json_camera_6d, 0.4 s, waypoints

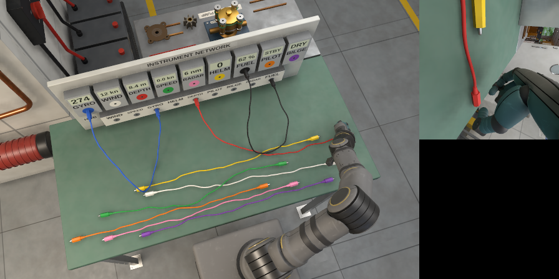R 503 -21 1244, 72 14 68, -27 -85 46, 16, tips 14 19 90, 14 59 92, 5 37 62. Base. Camera 1181, -1 -37 -93
{"arm": {"position": [0.503, -0.021, 1.244], "rotation": [-0.640, 0.513, 0.572, -0.268, -0.846, 0.461], "gripper": 0.016, "thumb": [0.014, 0.019, 0.090], "index": [0.014, 0.059, 0.092], "middle": [0.005, 0.037, 0.062]}, "base": [0.000, 0.000, 0.000]}

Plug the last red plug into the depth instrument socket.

{"arm": {"position": [0.509, -0.017, 1.265], "rotation": [-0.640, 0.513, 0.572, -0.268, -0.846, 0.460], "gripper": 0.010, "thumb": [0.015, 0.023, 0.090], "index": [0.015, 0.052, 0.092], "middle": [0.005, 0.037, 0.061]}, "base": [0.001, 0.001, 0.000]}
